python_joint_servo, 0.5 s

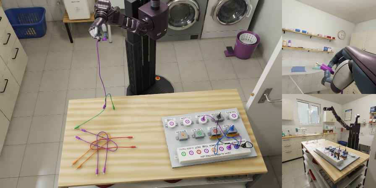R joints 5 130 21 42 89 -57 44, 352 -650 649, 71 -30 -63, 13 -83 55, 1, tips 15 29 90, 15 47 91, 6 38 53, -9 36 47, -19 36 43. Torso joints 673. Base. Camera 1147 -1126 1427, -46 40 -79, 68 73 -3
arm.servo_j([0.085, 2.272, 0.369, 0.733, 1.551, -0.993, 0.774])
arm.gripper.move(0.001)
arm.move_thumb(0.015, 0.029, 0.090)
arm.move_index(0.015, 0.047, 0.091)
arm.move_middle(0.006, 0.038, 0.053)
arm.move_ring(-0.009, 0.036, 0.047)
arm.move_little(-0.019, 0.036, 0.043)
torso.move(0.673)
base.move(0.000, 0.000, 0.000)

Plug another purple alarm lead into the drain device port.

arm.servo_j([-0.046, 2.358, 0.422, 0.631, 1.605, -1.000, 0.791])
arm.gripper.move(0.000)
arm.move_thumb(0.017, 0.045, 0.081)
arm.move_index(0.019, 0.032, 0.081)
arm.move_little(-0.018, 0.036, 0.043)
